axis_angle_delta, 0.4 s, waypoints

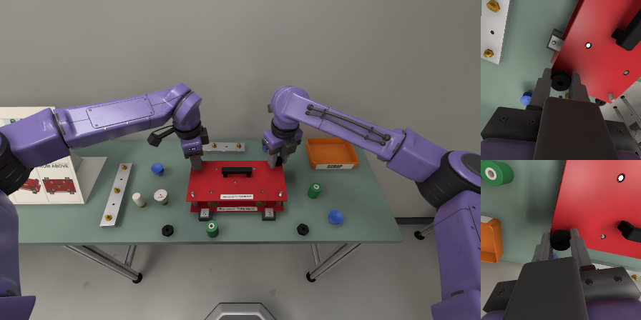R 538 -111 114, 0 0 -100, -43 90 0, 30. L 536 132 115, 0 0 -100, -97 -26 0, 30. Base. Head 0 52. Camera 126 0 637, 62 0 -78, 0 -100 0

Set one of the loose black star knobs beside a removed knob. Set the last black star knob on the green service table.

right position: -0.1 0.0 0.3; rotation: 0.00 0.00 1.00 18.7; gripper: 0.1
left position: -0.1 0.0 0.3; rotation: 0.00 0.00 1.00 18.7; gripper: 0.1
base: 0.0 0.0 0.0
head: -0.1 -0.1
